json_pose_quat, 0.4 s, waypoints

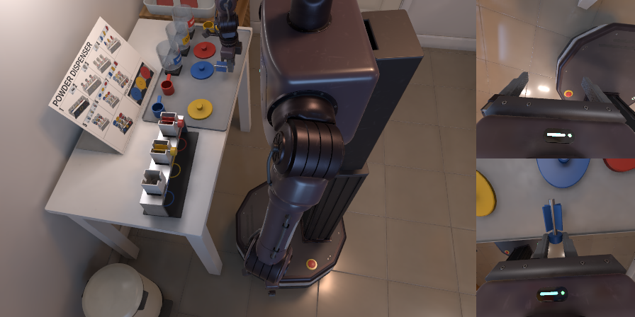R 228 -470 827, 0 0 -100, -20 -98 0, 27. L 116 273 472, 0 0 -100, 0 -100 0, 110. Base. Camera 168 521 1807, 4 -50 -87, -100 2 -6
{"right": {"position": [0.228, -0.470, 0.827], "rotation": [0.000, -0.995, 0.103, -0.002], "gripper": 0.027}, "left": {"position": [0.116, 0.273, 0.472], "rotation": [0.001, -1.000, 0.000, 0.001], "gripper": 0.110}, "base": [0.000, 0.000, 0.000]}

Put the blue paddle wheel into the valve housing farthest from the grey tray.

{"right": {"position": [0.270, -0.356, 0.904], "rotation": [0.003, -0.996, 0.095, 0.000], "gripper": 0.000}}
